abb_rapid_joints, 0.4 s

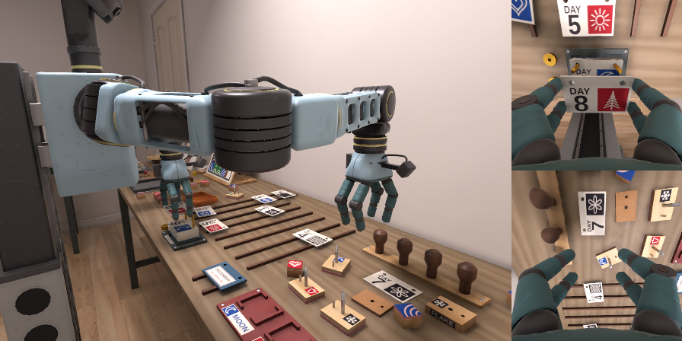R joints 77 71 -74 90 -94 94 20, 485 -419 126, 0 0 -100, -100 3 0, 55, tips 19 -36 131, 19 36 131, -19 36 131, -19 -36 131. L joints 87 8 -96 129 -96 87 30, 215 -28 92, 0 0 -100, -2 -100 0, 85, tips 19 51 131, 19 -50 131, -19 -50 131, -19 51 131. Torso joints 710. Base. Camera 7 -795 357, 50 84 -22, 85 -52 -4
T_ROB_R: MoveAbsJ [76.7,70.8,-73.5,89.8,-94.3,93.6,20.1], vmax, fine, tool0;
T_ROB_R: g_MoveTo 55.0;
T_ROB_R: Set_thumb [18.5,-35.7,130.7];
T_ROB_R: Set_index [18.6,35.5,130.8];
T_ROB_R: Set_middle [-18.6,36.0,130.9];
T_ROB_R: Set_ring [-18.6,-36.0,130.9];
T_ROB_L: MoveAbsJ [87.1,8.3,-95.7,129.1,-96.1,87.2,30.2], vmax, fine, tool0;
T_ROB_L: g_MoveTo 85.1;
T_ROB_L: Set_thumb [18.6,51.0,131.0];
T_ROB_L: Set_index [18.6,-50.4,131.2];
T_ROB_L: Set_middle [-18.6,-50.3,131.2];
T_ROB_L: Set_ring [-18.6,51.2,131.3];
Set_torso [710.4];
Set_base [0.0,0.0,0.0];

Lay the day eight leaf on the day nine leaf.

T_ROB_R: g_MoveTo 55.7;
T_ROB_R: Set_thumb [18.5,-35.9,130.6];
T_ROB_R: Set_index [18.6,36.2,130.8];
T_ROB_R: Set_middle [-18.6,36.4,130.9];
T_ROB_R: Set_ring [-18.6,-36.2,130.9];
T_ROB_L: MoveAbsJ [86.8,9.0,-96.6,128.3,-96.9,86.6,28.8], vmax, fine, tool0;
T_ROB_L: g_MoveTo 70.6;
T_ROB_L: Set_thumb [18.6,43.0,131.8];
T_ROB_L: Set_index [18.6,-38.2,131.9];
T_ROB_L: Set_middle [-18.6,-38.8,131.9];
T_ROB_L: Set_ring [-18.6,41.0,132.5];
Set_base [0.0,0.1,0.0];
